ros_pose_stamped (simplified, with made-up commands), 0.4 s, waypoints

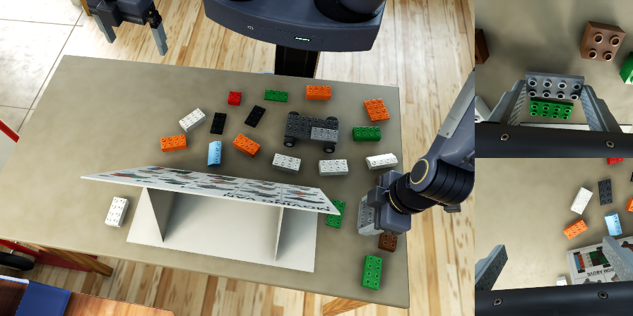R 425 -236 270, 0 0 -100, 0 100 0, 110. L 546 311 35, 2 -25 -97, 100 9 0, 63. Base. Camera 853 164 773, -42 -20 -88, -34 94 -5
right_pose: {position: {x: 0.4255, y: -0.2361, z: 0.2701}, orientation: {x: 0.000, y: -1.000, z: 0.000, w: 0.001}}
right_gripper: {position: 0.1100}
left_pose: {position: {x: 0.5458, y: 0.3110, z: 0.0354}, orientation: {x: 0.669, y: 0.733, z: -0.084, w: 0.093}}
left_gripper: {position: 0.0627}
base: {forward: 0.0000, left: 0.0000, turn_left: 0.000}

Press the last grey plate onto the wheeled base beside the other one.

right_pose: {position: {x: 0.4259, y: -0.2361, z: 0.2698}, orientation: {x: 0.000, y: -1.000, z: 0.000, w: 0.000}}
left_pose: {position: {x: 0.5415, y: 0.3116, z: 0.0177}, orientation: {x: 0.669, y: 0.733, z: -0.084, w: 0.093}}
left_gripper: {position: 0.0520}
base: {forward: -0.0001, left: 0.0000, turn_left: 0.000}
